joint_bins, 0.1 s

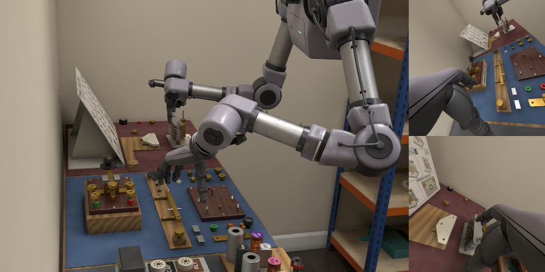R joints 6 5 91 -36 -95 88, 426 -419 145, 2 -7 -100, -3 -100 7, 96, tips 14 -10 123, 26 102 126, 5 104 126, -11 40 66, -27 37 60. L joints -17 37 127 56 -68 -30, 369 289 188, 3 -4 -100, -64 77 -5, 96, tips 15 12 123, 26 -105 124, 5 -106 125, -16 -106 122, -40 -102 103. Torso joints 564. Base. Camera 390 1381 721, -5 -94 -34, -100 3 5

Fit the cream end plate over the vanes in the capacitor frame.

128 129 128 129 128 128 255 128 128 128 128 128 128 128 128 128 128 128 128 128 128 128 129 126 128 127 127 128 255 128 128 128 128 128 128 128 128 128 128 128 128 128 128 128 128 129 126 128
